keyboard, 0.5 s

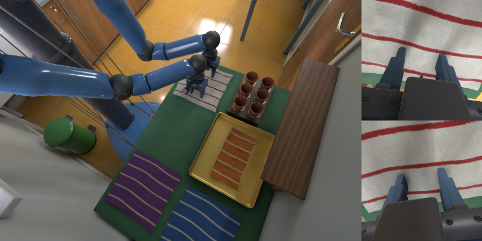R 26 781 476, 0 100 0, 88 0 -47, 50. L 92 778 599, 1 100 0, -88 1 47, 50. Base. Camera 796, -7 92 38, 100 8 0

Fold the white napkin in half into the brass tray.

R> f6 L> f6
